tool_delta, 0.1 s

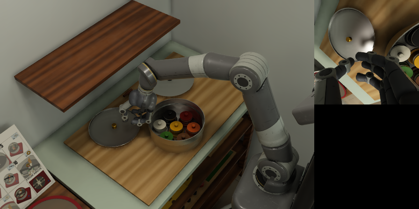R -135 1202 1055, -26 96 -1, 96 26 1, 20, tips 0 -48 176, 30 -17 152, 0 -4 167, -30 -17 151. Base. Camera 1321, -3 73 69, 100 4 0

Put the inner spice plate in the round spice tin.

R512476536499506518499t500500500i500500500m500499500r500500500 B500500500
